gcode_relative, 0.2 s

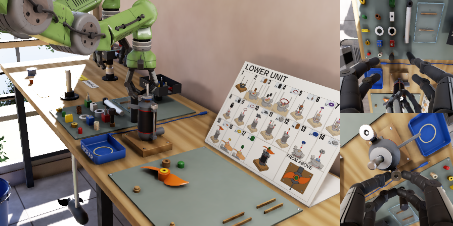R 578 89 152, 0 1 -100, -87 50 1, 16, tips 17 -16 145, 18 16 146, -18 6 142, -18 -5 142. L 549 240 224, 0 0 -100, 100 0 0, 65, tips 19 41 146, 18 -41 147, -18 -41 147, -18 41 147. Base. Camera 20 -906 555, 52 77 -38, 84 -55 4

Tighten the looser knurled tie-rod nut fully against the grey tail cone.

T1 G91 G1 X-0.3 Y0.2 Z1.0 A0.0 B0.1 C0.8 S17.1
T1 M100 (thumb) 0.0 -5.2 2.1
T1 M100 (index) 0.0 9.0 3.0
T1 M100 (middle) 0.0 6.8 2.7
T1 M100 (ring) 0.0 -6.8 3.7
T2 G91 G1 X0.0 Y0.0 Z0.0 A0.0 B0.0 C0.0 S65.4
